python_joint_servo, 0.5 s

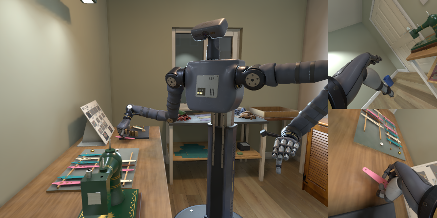R joints -28 20 73 94 68 -92 -72, 157 -594 29, -1 0 -100, 97 23 -1, 9, tips 18 30 107, 18 63 108, 7 45 64, -10 42 57, -22 41 52. L joints -13 98 -66 132 -77 -77 145, 337 379 153, 72 0 -70, -70 0 -72, 96, tips 15 12 123, 21 -106 124, 4 -106 125, -13 -107 122, -28 -104 102. Torso joints 710. Base. Camera 1126 480 459, -79 -60 -16, -60 80 -1
right.servo_j([-0.482, 0.341, 1.272, 1.642, 1.185, -1.604, -1.260])
right.gripper.move(0.009)
right.move_thumb(0.018, 0.030, 0.107)
right.move_index(0.018, 0.063, 0.108)
right.move_middle(0.007, 0.045, 0.064)
right.move_ring(-0.010, 0.042, 0.057)
right.move_little(-0.022, 0.041, 0.052)
left.servo_j([-0.235, 1.712, -1.146, 2.308, -1.343, -1.351, 2.522])
left.gripper.move(0.096)
left.move_thumb(0.015, 0.012, 0.123)
left.move_index(0.021, -0.106, 0.124)
left.move_middle(0.004, -0.106, 0.125)
left.move_ring(-0.013, -0.107, 0.122)
left.move_little(-0.028, -0.104, 0.102)
torso.move(0.710)
base.move(0.000, 0.000, 0.000)

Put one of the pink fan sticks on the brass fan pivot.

right.servo_j([-0.562, 0.386, 1.403, 1.644, 1.268, -1.684, -1.240])
right.gripper.move(0.000)
right.move_thumb(0.018, 0.034, 0.105)
right.move_index(0.018, 0.059, 0.106)
right.move_ring(-0.011, 0.042, 0.057)
right.move_little(-0.021, 0.041, 0.052)
left.servo_j([-0.235, 1.712, -1.147, 2.309, -1.344, -1.352, 2.521])
